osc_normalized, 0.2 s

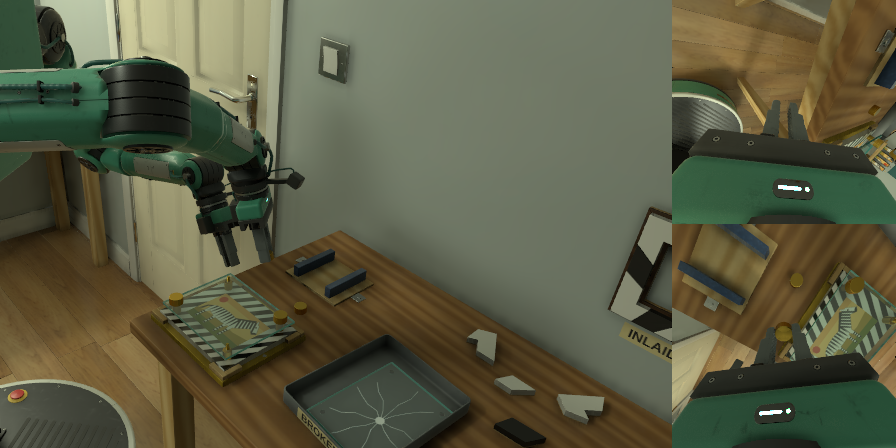R 579 81 899, 26 -10 -96, 1 -99 11, 24. L 483 216 779, 38 -33 -86, 65 -56 51, 13. Base. Camera 713 -883 1529, 0 87 -49, 99 6 10

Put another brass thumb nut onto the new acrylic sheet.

[-0.111, -0.057, 0.077, -0.215, -0.032, 0.586, 1.00, 0.000, 0.000, 0.000, 0.000, 0.000, 0.000, 0.77, 0.000, 0.000, 0.000]
